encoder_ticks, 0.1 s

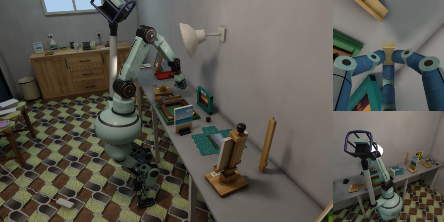R joints -22 18 115 -11 17 22, 469 196 915, 35 14 -93, 92 14 37, 9, tips 0 -12 146, 11 6 146, -11 6 147. Torso joints 232. Base. Camera -174 -1379 1655, 26 83 -49, 95 -32 -4
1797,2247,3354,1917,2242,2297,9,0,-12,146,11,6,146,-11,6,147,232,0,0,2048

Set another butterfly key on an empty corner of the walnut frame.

1844,2254,3341,1967,2348,2179,0,0,-3,142,-1,-1,139,2,-1,139,232,0,0,2048
